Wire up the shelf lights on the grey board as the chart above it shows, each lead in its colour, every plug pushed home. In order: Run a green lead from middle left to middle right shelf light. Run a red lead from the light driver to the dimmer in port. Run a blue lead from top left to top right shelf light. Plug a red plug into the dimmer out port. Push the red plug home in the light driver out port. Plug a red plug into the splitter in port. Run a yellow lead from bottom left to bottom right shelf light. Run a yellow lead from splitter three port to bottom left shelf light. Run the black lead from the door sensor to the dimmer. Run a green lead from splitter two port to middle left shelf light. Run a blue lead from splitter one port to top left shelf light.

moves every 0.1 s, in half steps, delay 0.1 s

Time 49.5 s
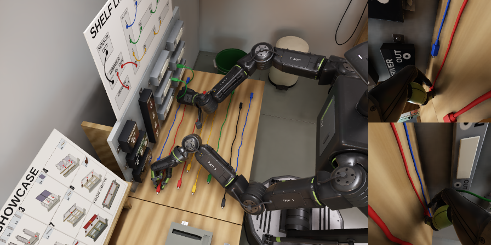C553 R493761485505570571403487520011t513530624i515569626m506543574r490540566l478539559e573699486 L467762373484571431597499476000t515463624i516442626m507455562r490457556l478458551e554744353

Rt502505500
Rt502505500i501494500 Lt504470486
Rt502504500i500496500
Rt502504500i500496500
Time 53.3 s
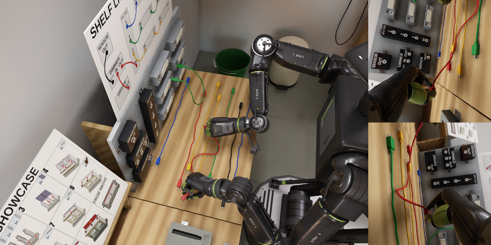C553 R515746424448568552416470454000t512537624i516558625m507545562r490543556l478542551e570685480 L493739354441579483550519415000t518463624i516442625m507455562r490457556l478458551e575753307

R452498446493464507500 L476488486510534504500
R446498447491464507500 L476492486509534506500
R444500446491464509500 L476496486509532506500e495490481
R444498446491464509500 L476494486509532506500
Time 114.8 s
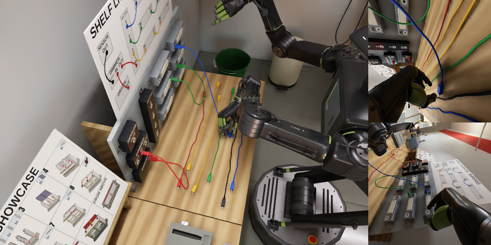C553 R527684526424565503465464413007t515531624i515563625m506543575r490540566l478539559e608719529 L538757431508574433600497509010t515471624i515435626m507456574r490460567l479461560e552689396

L489498470e493488483 B497486500
L488498472e493492483 B497486500
L488496474e493496483 B497486500
L490498476 B497487500
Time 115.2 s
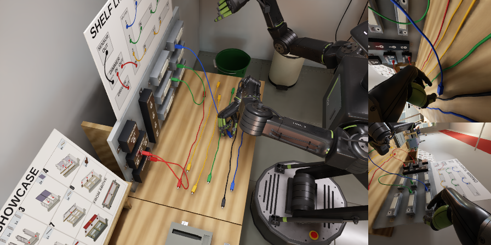C553 R530684531424565503465464413007t515531624i515563625m506543575r490540566l478539559e611719534 L538757431508574433600497509010t515471624i515435626m507456574r490460567l479461560e553687397

L491498478 B498489500
L491498478 B498490500
L491500478 B498491500
L495498483 B498492500
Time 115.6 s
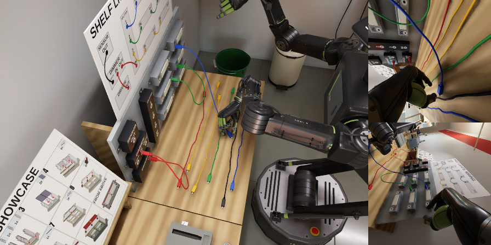C553 R533684536424565503465464413007t515531624i515563625m506543575r490540566l478539559e613719538 L538757431508574433600497509010t515471624i515435626m507456574r490460567l479461560e554686397

L496496487 B499494500
L496498489 B499495500
L497498491 B499496500
hold
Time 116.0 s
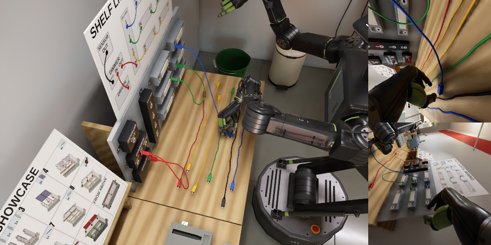C553 R534684538424565503465464413007t515531624i515563625m506543575r490540566l478539559e615719541 L538757431508574433600497509010t515471624i515435626m507456574r490460567l479461560e554686397

hold
L501498496
hold
hold
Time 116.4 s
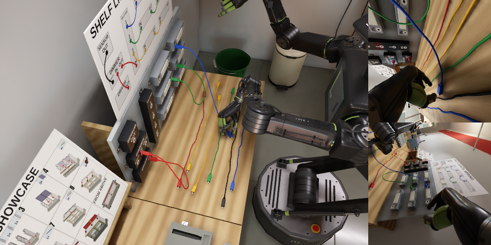C553 R534684538424565503465464413007t515531624i515563625m506543575r490540566l478539559e615719541 L538757431508574433600497509010t515471624i515435626m507456574r490460567l479461560e554686397

hold
Lt500503500i500497500
hold
hold
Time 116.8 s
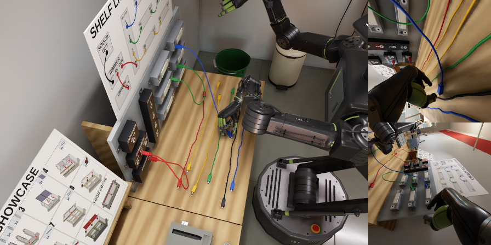C553 R534684539424565503465464413007t515531624i515563625m506543575r490540566l478539559e615719541 L538757431508574433600497509012t515472624i515434626m507456574r490460567l479461560e554686397

hold
L500498498500498500500
L502498500500494500500e504496513
L504496503498488502500e507494519
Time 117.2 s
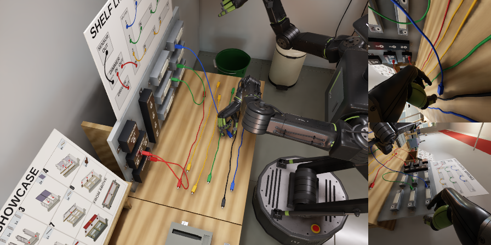C553 R534684538424565503465464413007t515531624i515563625m506543575r490540566l478539559e615719541 L538757431510573433599497511014t515474624i515433626m507456574r490460567l479461560e554686398

L503492507498480502500
L505494507496472501500
L505494509496470501500
L503494509496472501500
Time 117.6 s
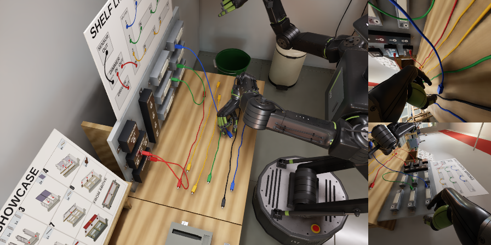C553 R534684539424565503465464413007t515531624i515563625m506543575r490540566l478539559e615719541 L539756433520572433596499527014t515474624i515433626m507456574r490460567l479461560e556687402

L503494505498480502500
L504494503500488502500
hold
L502498498500498500500
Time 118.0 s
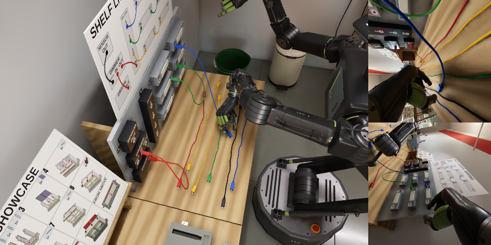C553 R534684539424565503465464413007t515531624i515563625m506543575r490540566l478539559e615719541 L540755435528571435592500540014t515474624i515433626m507456574r490460567l479461560e558687407

hold
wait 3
L501500496
hold
hold
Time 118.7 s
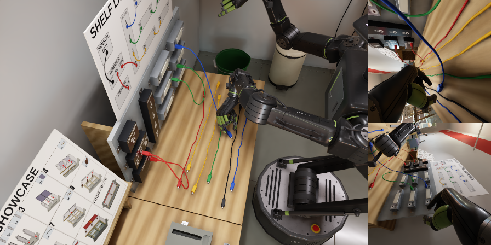C553 R534684539424565503465464413007t515531624i515563625m506543575r490540566l478539559e615719541 L540755435529571435591500541014t515474624i515433626m507456574r490460567l479461560e558687407

L500504500t500497500i500503500
L498510500502500498500t500493499i500507499m500500499r500500499l500500499
L498514500503500496500t500498500i500502500m499500500l501500500
L498516498
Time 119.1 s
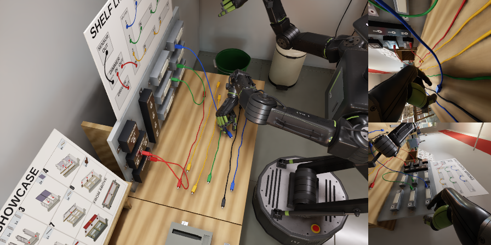C553 R534684539424565503465464413007t515531624i515563625m506543575r490540566l478539559e615719541 L539757435529571436591499541008t515470624i515437625m507456574r490460566l478461559e558689408

L500516498m500500501e500522502
L500516498e500524502
L500512498e500516502
L502506498e501510504
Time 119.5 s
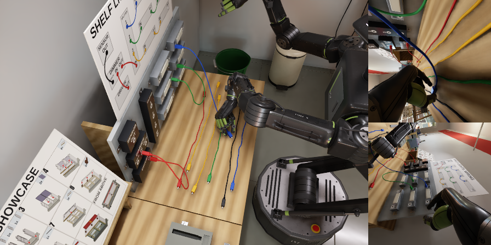C553 R534684539424565503465464413007t515531624i515563625m506543575r490540566l478539559e615719541 L539761435530571436591498541010t515471624i516435626m506456575r490460566l479461560e558693408

L502502498
hold
Lt500495500i500506500
hold
Lt500495500i501507500
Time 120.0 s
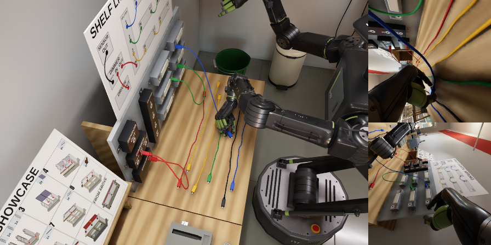C553 R534684539424565503465464413007t515531624i515563625m506543575r490540566l478539559e615719541 L539761435530571436591498541008t515470624i515437626m506456575r490460566l479461560e558693408

Lt500495500i501508499
Lt500496500i501508499
Lt500499500i501506499
Lt501488496i502514495m500500498r500500499l500500499
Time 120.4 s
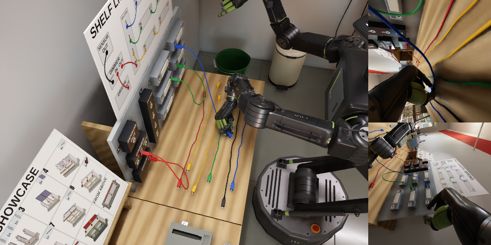C553 R534684539424565503465464413007t515531624i515563625m506543575r490540566l478539559e615719541 L539761435530571436591498541002t515466625i515441627m506456575r490460566l479461560e558693408

Lt503476490i505525488m500500497r500500497l500500497
Lt504468485i507532483m500500497
Lm500500497r500500497l501500497
Lt504469485i507532483m500500497r500500497l501499497
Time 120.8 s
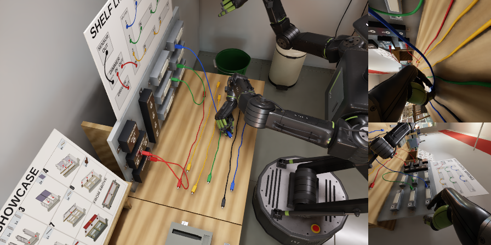C553 R534684539424565503465464413007t515531624i515563625m506543575r490540566l478539559e615719541 L539761435530571436591498541000t515464624i516443626m506456572r490460563l479461557e558693408

Lm500500497
Lm500500497r500500497l500500498
Lm500500497r500500497l500500498
L503490496
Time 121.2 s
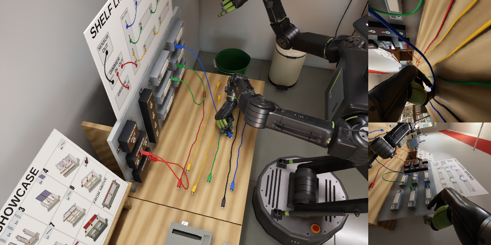C553 R534684539424565503465464413007t515531624i515563625m506543575r490540566l478539559e615719541 L539761435530571436591498541000t515464624i516443626m507456568r490460560l479460554e558693408

L503478496m500500497r500499498l500499498
R501496494 L500464498502504502500t503476490i505525488m500500497r500499498
R502496490 L500456500502510502500t502485494i503518493l500499498
R503498484500498500500 L495456503503520507500t502486495i503516494m500500497r499499498l500499499
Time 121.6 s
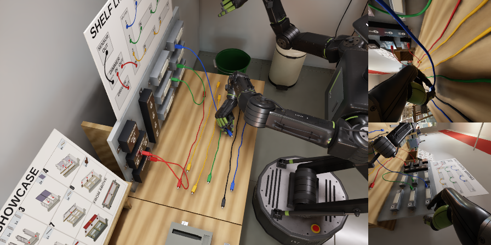C553 R534684538424565503465464413007t515531624i515563625m506543575r490540566l478539559e614719541 L539756435527572436592499538000t515464624i516443626m507456565r491459557l479459552e557688406

R501498482 L493462505506526511500m500499498e495472481
R501498480 L493466505508530513500r499498499l500499500e494476477
R502498478500498498500 L493468505506532513500e499466484
R502498478 L493468505506534513500e506446489
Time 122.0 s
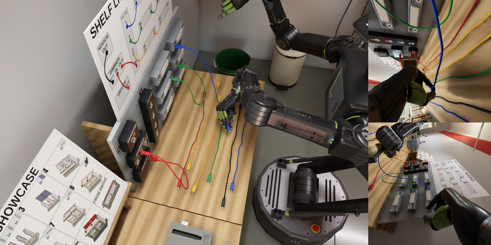C553 R534684535424565503466464413007t515531624i515563625m506543575r490540566l478539559e614720540 L536748437508576436598506519001t515465624i517443626m507455563r490458556l478458551e556681402

R501496480498498500500 L493468505508534513500
R501498480498498500500 L493468505508532513500
R500498478500498500500 L491470503506532515500
R500498478500498500500 L491470503506534515500
